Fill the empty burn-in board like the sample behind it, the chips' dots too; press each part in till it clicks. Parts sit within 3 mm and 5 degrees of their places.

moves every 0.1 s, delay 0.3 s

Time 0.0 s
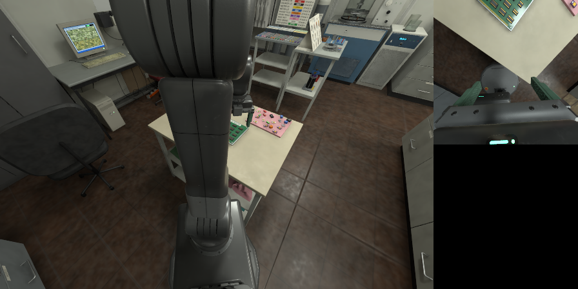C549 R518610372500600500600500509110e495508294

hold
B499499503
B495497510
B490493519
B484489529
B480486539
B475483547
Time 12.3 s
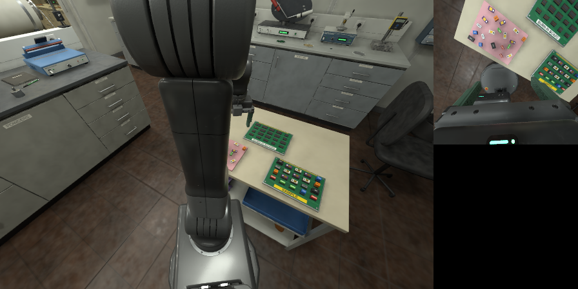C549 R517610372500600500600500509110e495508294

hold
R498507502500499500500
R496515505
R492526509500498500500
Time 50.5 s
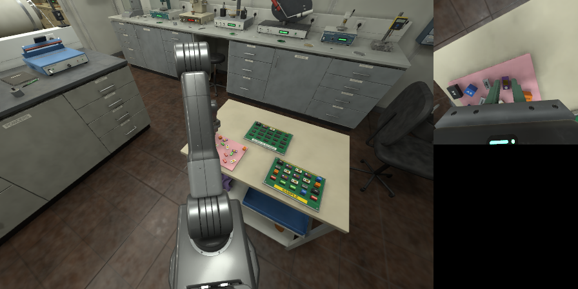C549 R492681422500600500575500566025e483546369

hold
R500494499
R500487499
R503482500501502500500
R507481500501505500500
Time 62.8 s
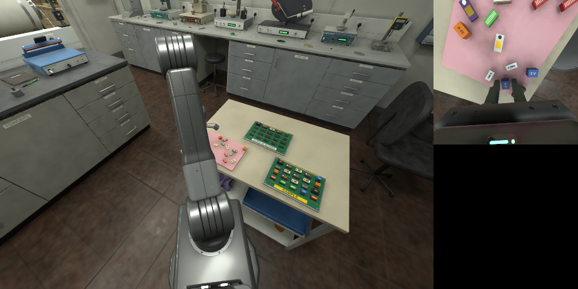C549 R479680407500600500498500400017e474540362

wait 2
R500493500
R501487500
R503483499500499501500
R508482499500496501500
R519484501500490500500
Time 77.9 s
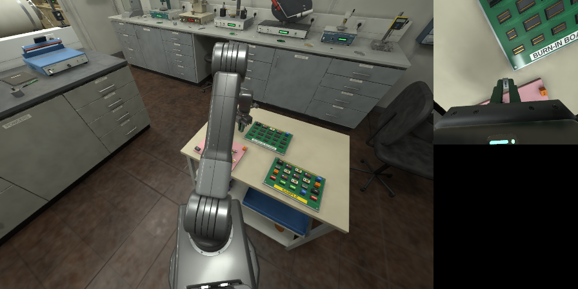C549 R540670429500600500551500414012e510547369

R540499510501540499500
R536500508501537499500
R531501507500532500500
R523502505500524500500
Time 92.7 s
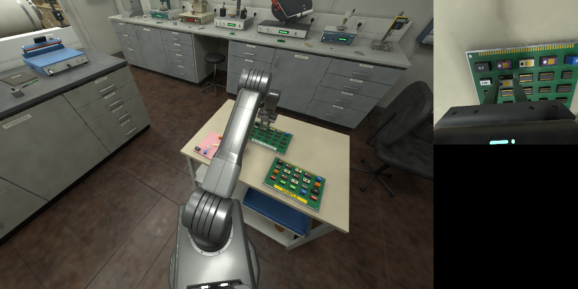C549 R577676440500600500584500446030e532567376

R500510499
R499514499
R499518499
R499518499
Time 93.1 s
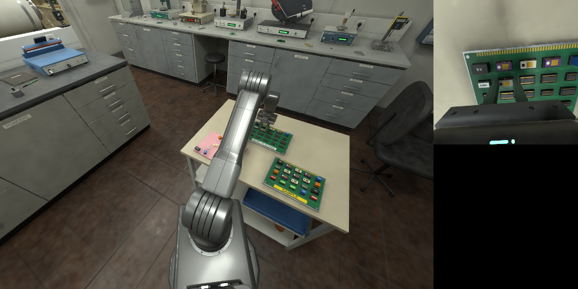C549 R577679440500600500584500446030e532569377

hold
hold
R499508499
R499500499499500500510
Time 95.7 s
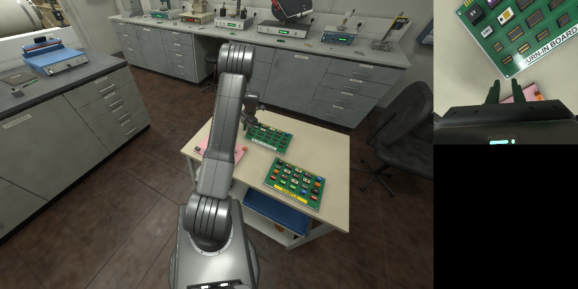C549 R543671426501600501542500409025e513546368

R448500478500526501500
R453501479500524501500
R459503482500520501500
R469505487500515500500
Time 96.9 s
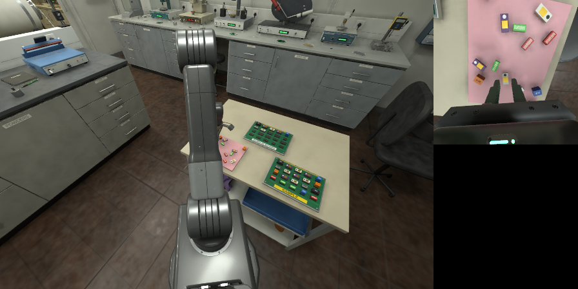C549 R499675408500600500468500405025e487537361

R500503499
R500509499
R500513499
R500512500
R500508499
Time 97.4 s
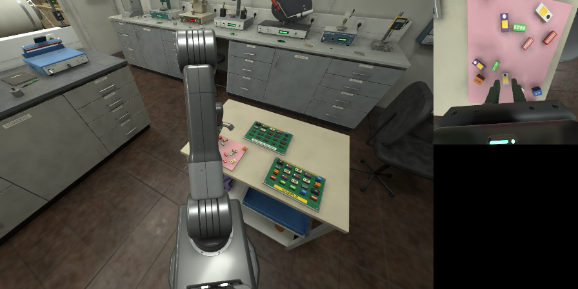C549 R499675408500600500468500405025e487537361

hold
R500500499
R500499500500500500475
hold
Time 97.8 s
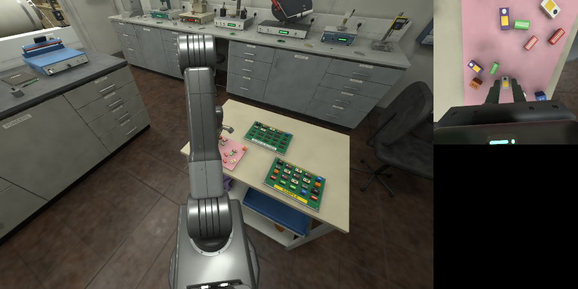C549 R499680408500600500468500405025e487541364

hold
hold
hold
hold
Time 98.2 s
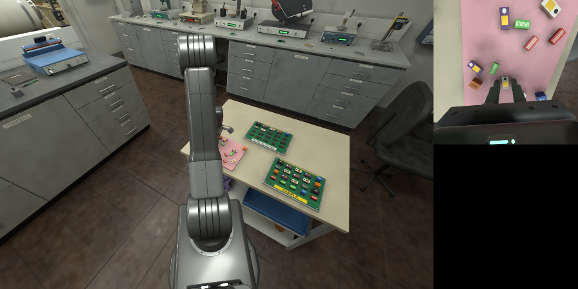C549 R499681408500600500468500405023e487541365

hold
hold
hold
R501500499
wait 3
R501494499
R501488499
R502483500500499500500
R505482501500496500500
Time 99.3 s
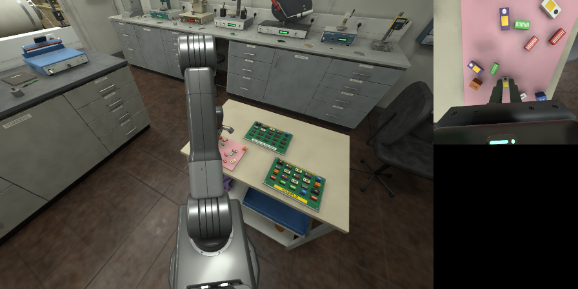C549 R499681408500600500468500405014e487541365

R515484502500487500500
R526487504500478500500
R538491507500468500500
R547494509500461499500
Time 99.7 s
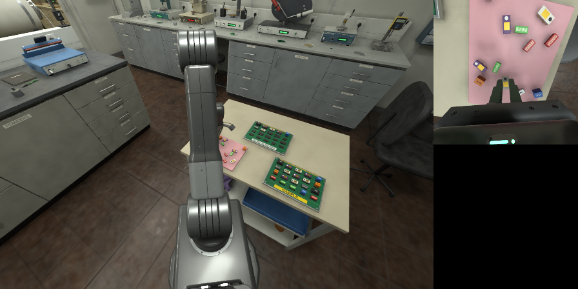C549 R501674408500600500470500405014e488537361

R552498509500457499500
R552499509500456499500
R551499509500456500500
R551499509500456500500
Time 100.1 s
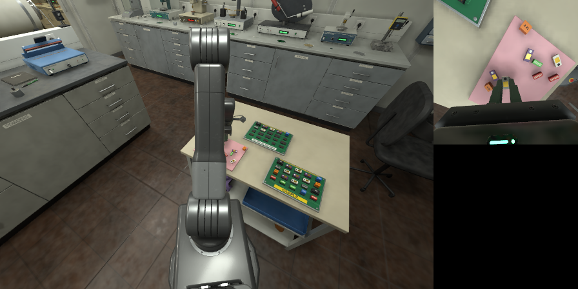C549 R516670411500600500515500401014e498536360

R552500509500456499500
R551499509500455499500
R551499509500455499500
R551499510500456500500
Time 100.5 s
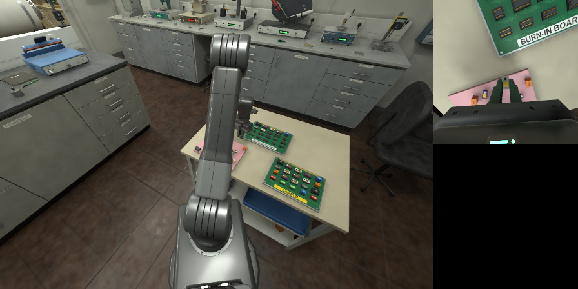C549 R538670415499600500572500431014e511540363

R551499509500456500500
R551499509501456499500
R551499509501456499500
R550499509500456499500
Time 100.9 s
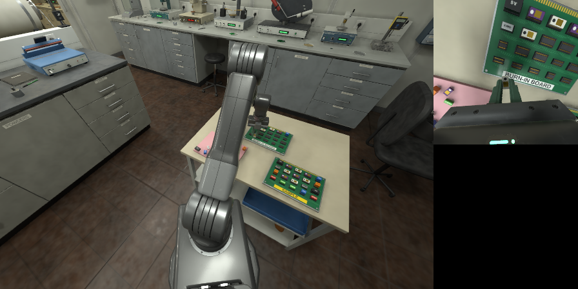C549 R561670420500600500599500490014e523547365

R545500508500460500500
R538501507500466500500
R529502505501474499500
R519503503501482499500
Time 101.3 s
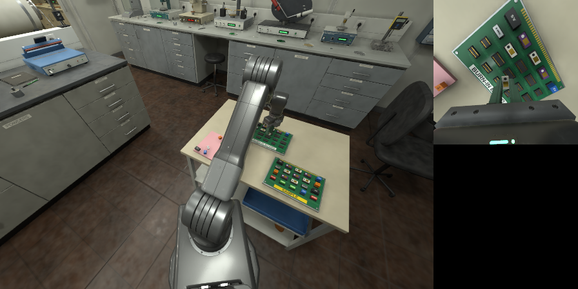C549 R583670424500600500585500553014e535556367

R511503501500490499500
R505504500500495500500
hold
hold
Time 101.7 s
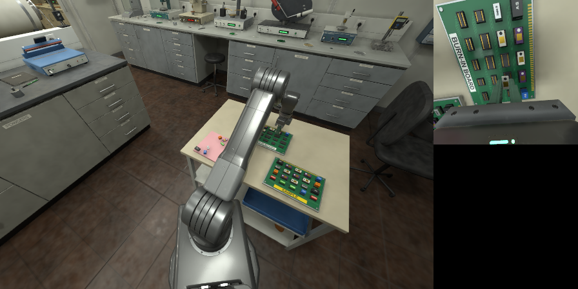C549 R596671426500600500557500582014e543564368

hold
hold
hold
hold
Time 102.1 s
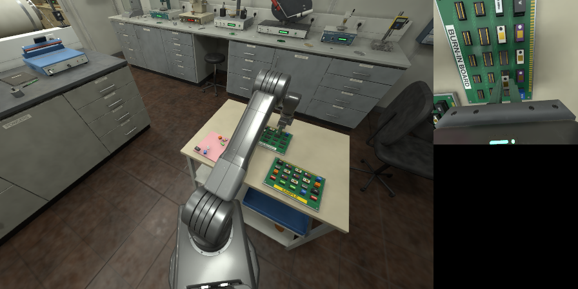C549 R598673427500600500554500584014e544565369

hold
R498504500
R498510500
R499511499
R500508499
R500505499
R499505499
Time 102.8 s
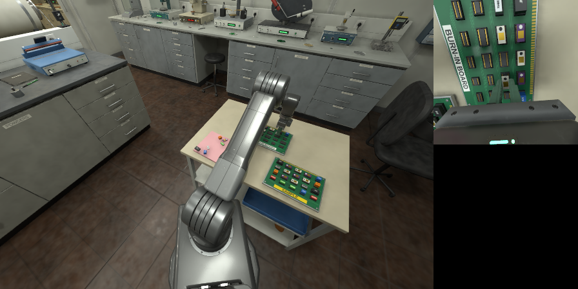C549 R598676427500600500554500584014e544567370

R499507499
R499510499
R499514499
R499518499
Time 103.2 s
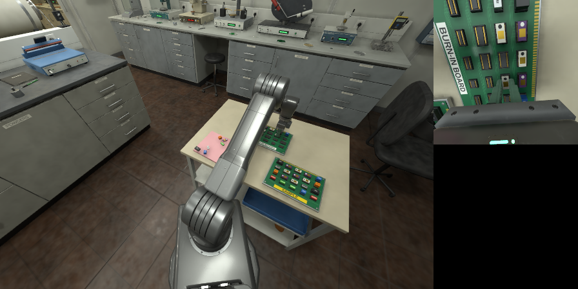C549 R598679427500600500554500584014e544568370

R499518499
hold
hold
R499508499
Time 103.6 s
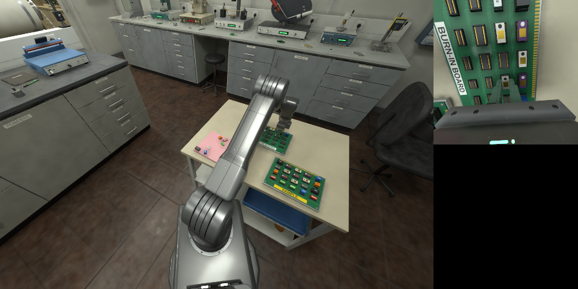C548 R598679428500600501554499584014e546570372

R499500499499500500510
R499499499500500500507
R499498499
R499498499500500500500
hold
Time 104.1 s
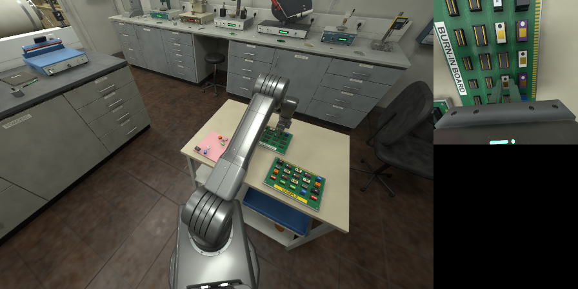C549 R598679427500600500554500584014e545569371

hold
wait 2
R499494499
R499490499
R497486498500498500500
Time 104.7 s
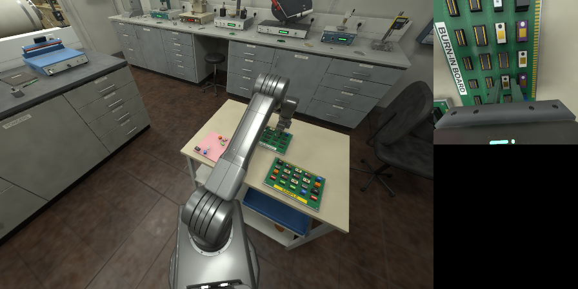C549 R598679427500600500554500584021e544569370

R493485496500495500505
R484486492500489500500
R473490487500481500500
R459493480500471500500
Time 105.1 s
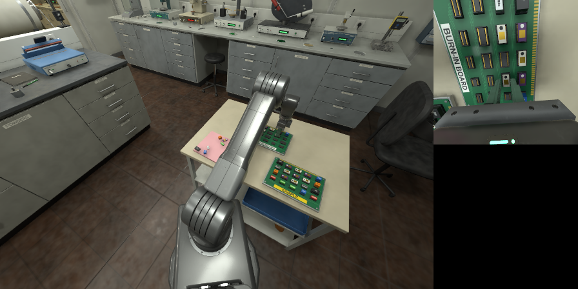C549 R597676427500600500553500585021e544566369

R449495475500463500500
R445497473500460500500
R445499473500460500500
R445499473500460500500
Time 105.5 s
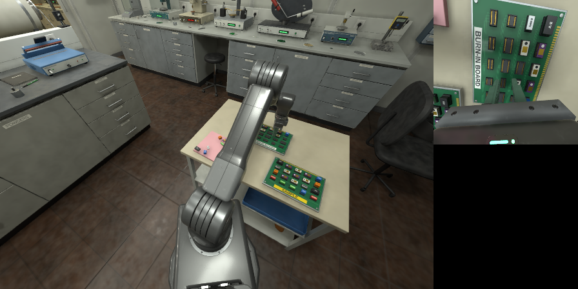C549 R586671421500600500527500596026e537556366

R446499474500460500500
R451501476499464500500
R458503479499469500500
R468505484500477501500
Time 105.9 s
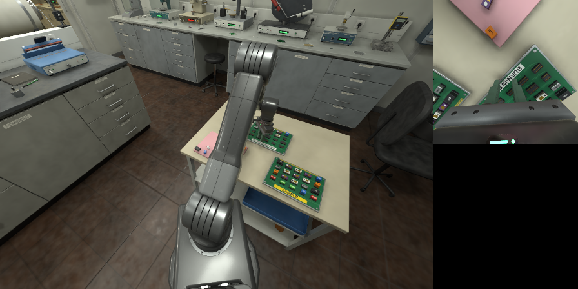C549 R562671410501600501467500595026e525543361

R478506489500484501500
R487507493500491500500
R493506496500496500500
R497503498
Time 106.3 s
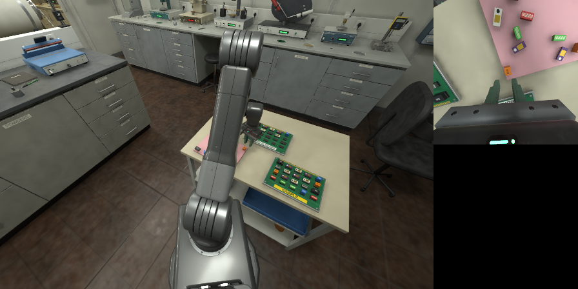C549 R545672401500600500428500570026e515537358

hold
hold
hold
hold
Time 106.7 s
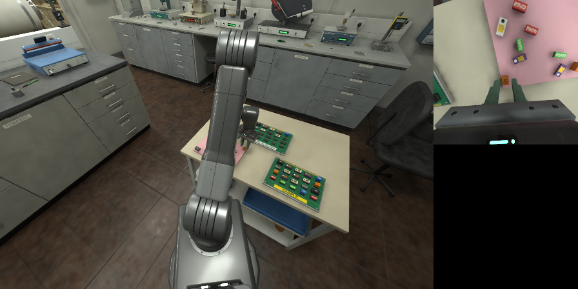C549 R541675400500600500422500563026e513537359

R500505500
R500511500
R500511499
R500508499
R500504499
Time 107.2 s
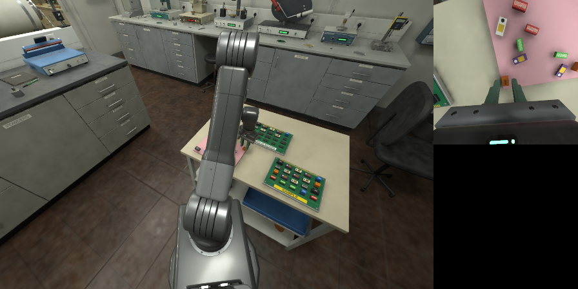C549 R541676400500600500422500563026e513538360

hold
hold
R499499499500500500474
hold
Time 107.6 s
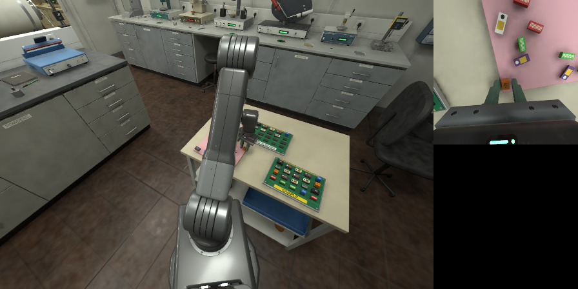C549 R541680400500600500422500563026e514540362

hold
hold
hold
hold
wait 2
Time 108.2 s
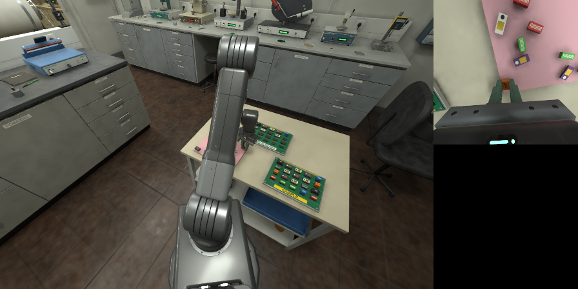C549 R541680400500600500422500563015e514540362

R500493499
R500487499
R502483500500502500500
R505482501500504500500
R515483504500509500500
R526487508500516500500
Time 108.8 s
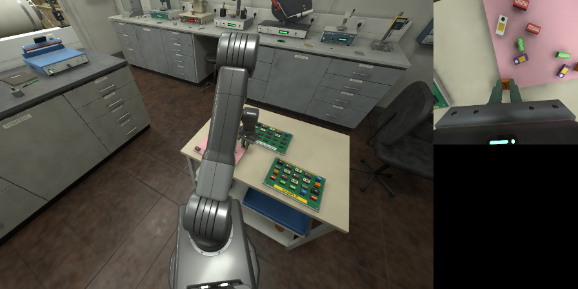C549 R541676400500600500423500563015e514539361

R539492512500524500500
R548495514500530500500
R553497515500533500500
R553499516500533499500
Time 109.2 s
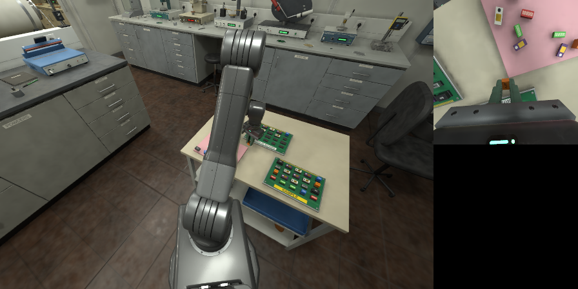C549 R550670403500600500436500577015e517536358

R552499516500533499500
R552499516501533499500
R552499515501533499500
R551499515500533500500
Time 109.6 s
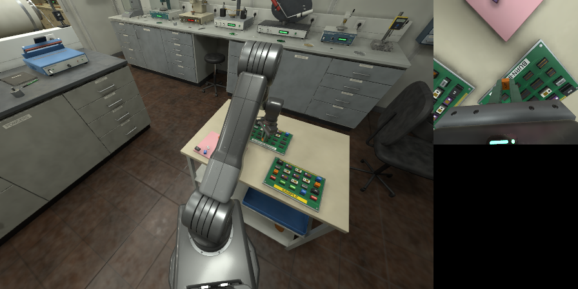C549 R572669410500600499479500598015e529543360

R547500514500530500500
R540501512500525499500
R529502509501519499500
R520503506501513499500
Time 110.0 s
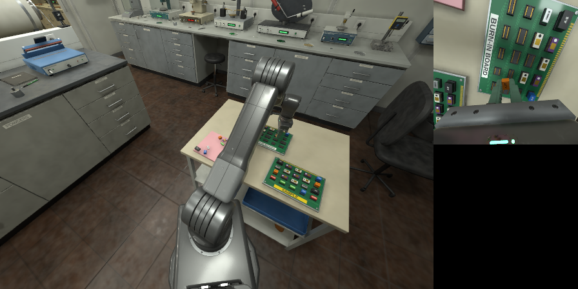C549 R595669416499600500529500596015e541554363

R512504503500507500500
R505503501500503500500
R501501500
hold
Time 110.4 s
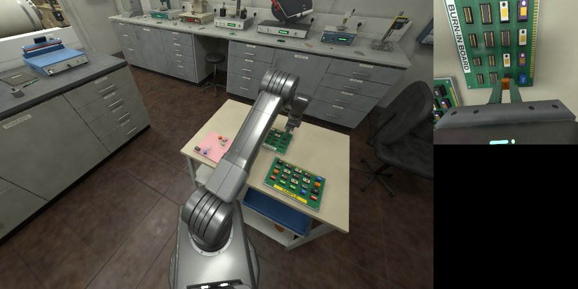C549 R607671420500600500552500585015e548564365

hold
R499505499
R499511499
R499511499
R499507500
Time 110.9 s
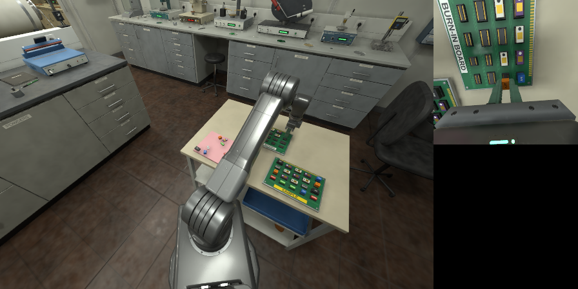C549 R608672420500600500553500585015e549566366

R499505500
R500505499
R500507499
R499509499
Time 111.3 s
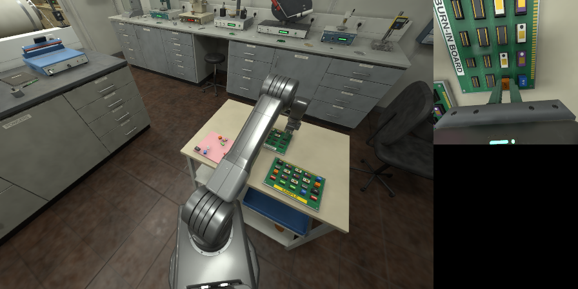C549 R608676420500600500553500585015e550568367

R499512499
R499515499
R499516499
hold
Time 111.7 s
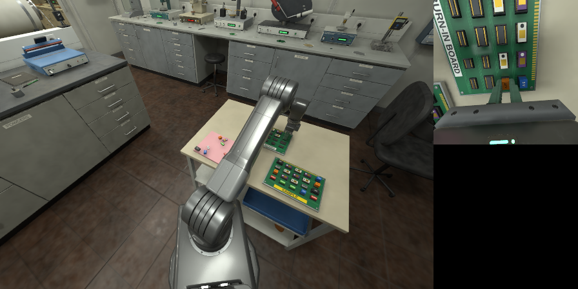C549 R608678421500600500553500585015e551570368

hold
R499507499
R499501499500501500510
R499499499500501500507
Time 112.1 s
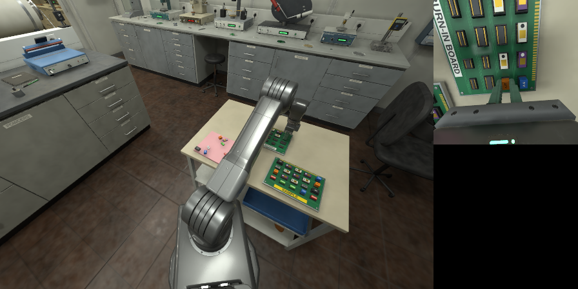C548 R608678421500600500553500585015e551570368

hold
hold
hold
hold
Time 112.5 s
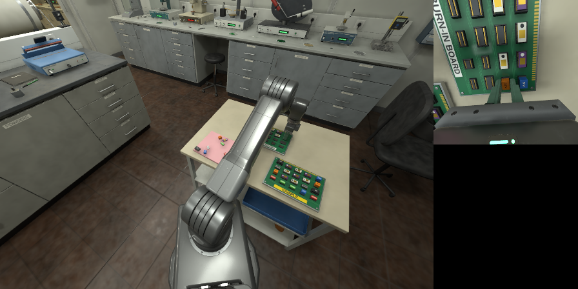C549 R608678421500600500554500584025e550569367

hold
hold
R500495499
R499490499
R497487499
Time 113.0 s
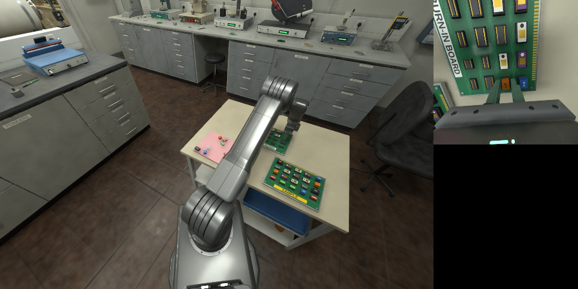C549 R608678421500600500554500584022e550569367

R492487499500500500508
R482488500500502500500
R469490500500504500500
R455493500500506500500
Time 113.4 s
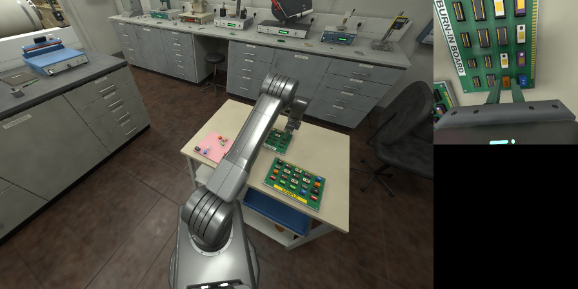C549 R607674420500600500554500584022e549567366

R444496500500508500500
R439498500500509500500
R439499500500508500500
R440499500500508500500
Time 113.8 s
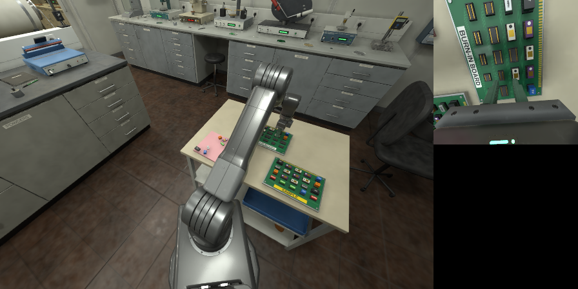C549 R592671421500600500560500580030e542559366

R439499501500509500500
R439499501500509500500
R439499500500508501500
R439499500500508501500
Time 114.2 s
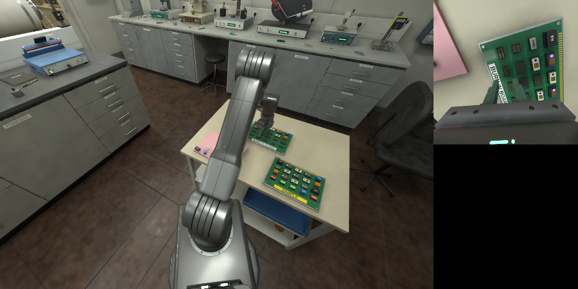C549 R566671421501600500570500572030e528550366

R439499500500508500500
R439499500500508500500
R441500500500508501500
R446501500500508501500
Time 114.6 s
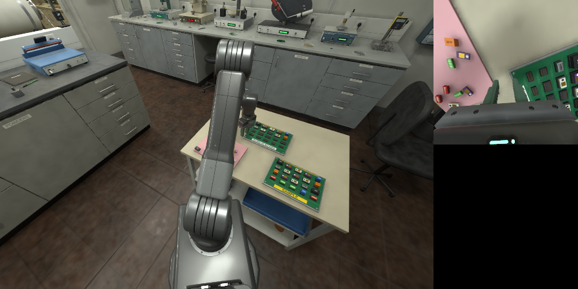C549 R539671422500600500578500562030e513544366

R453502500500506500500
R465505500500505500500
R477507500
R487507500500502501500
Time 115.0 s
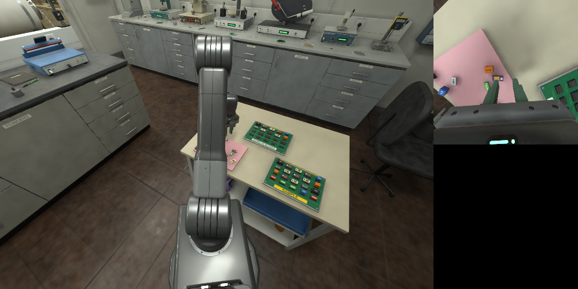C549 R515671422500600500585500552030e498541366

R493505500
R498503499
hold
hold
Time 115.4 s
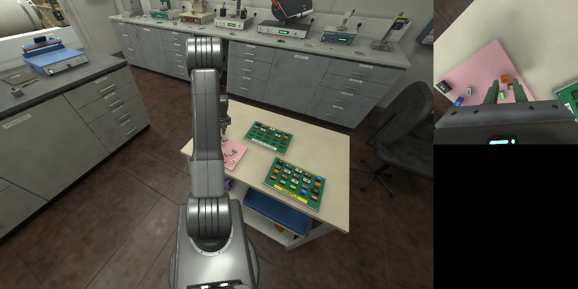C549 R506674422500600500587500549030e492543367

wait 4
R501500499
hold
hold
hold
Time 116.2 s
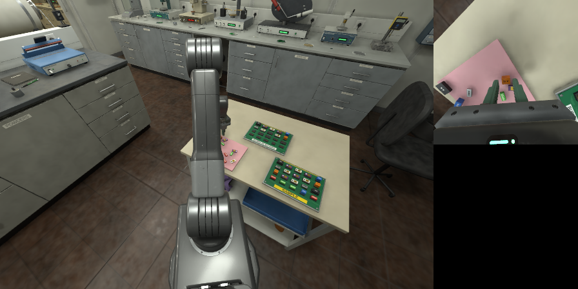C549 R506675422500600500587500549030e492543367

R500505500
R500510500
R500511499
R500507499
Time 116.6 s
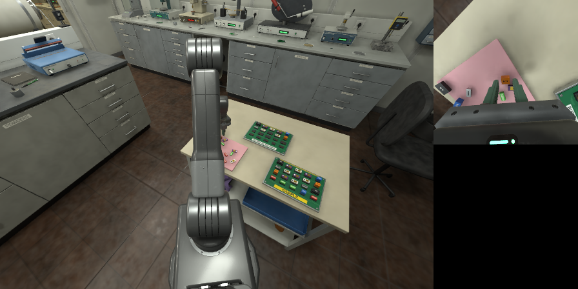C549 R506675422500600500587500549030e492543367

R500504499
hold
hold
R500499500501500500470
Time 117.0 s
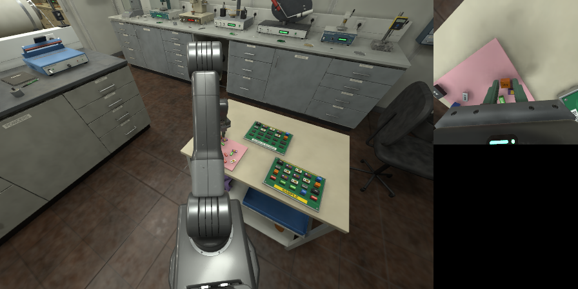C549 R506679422500600500587500549030e492546370

hold
R500499499
hold
hold
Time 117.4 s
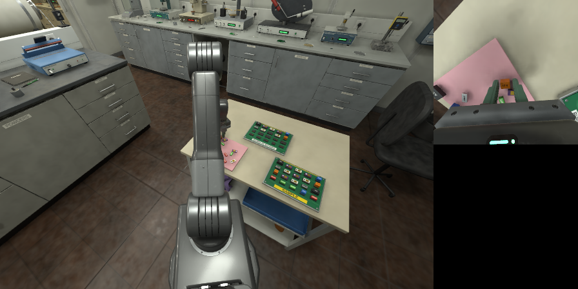C549 R506680423500600500587500549030e492546370

hold
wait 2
R499493499
R500487499
R502483500500501500500
